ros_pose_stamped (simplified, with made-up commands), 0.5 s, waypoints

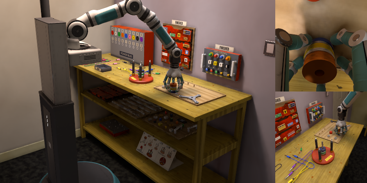R 646 -196 33, 0 0 -100, -61 -79 0, 60, tips 0 -38 146, 36 -12 146, 22 31 147, -23 31 147, -36 -12 147. Base. Camera -574 -1649 704, 51 79 -35, 84 -54 1
pose: {position: {x: 0.6460, y: -0.1956, z: 0.0328}, orientation: {x: -0.947, y: 0.322, z: -0.002, w: 0.000}}
gripper: {position: 0.0602}
thumb: {thumb_x: 0.0000, thumb_y: -0.0379, thumb_z: 0.1464}
index: {index_x: 0.0364, index_y: -0.0117, index_z: 0.1465}
middle: {middle_x: 0.0224, middle_y: 0.0309, middle_z: 0.1469}
ring: {ring_x: -0.0226, ring_y: 0.0308, ring_z: 0.1466}
little: {little_x: -0.0358, little_y: -0.0119, little_z: 0.1470}
base: {forward: 0.0000, left: 0.0000, turn_left: 0.000}

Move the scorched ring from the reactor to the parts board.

pose: {position: {x: 0.6449, y: -0.1846, z: 0.1193}, orientation: {x: -0.947, y: 0.322, z: -0.002, w: 0.000}}
gripper: {position: 0.0613}
thumb: {thumb_x: 0.0000, thumb_y: -0.0378, thumb_z: 0.1464}
index: {index_x: 0.0373, index_y: -0.0120, index_z: 0.1464}
middle: {middle_x: 0.0226, middle_y: 0.0307, middle_z: 0.1468}
ring: {ring_x: -0.0226, ring_y: 0.0310, ring_z: 0.1465}
little: {little_x: -0.0361, little_y: -0.0117, little_z: 0.1469}
base: {forward: 0.0000, left: 0.0001, turn_left: 0.000}
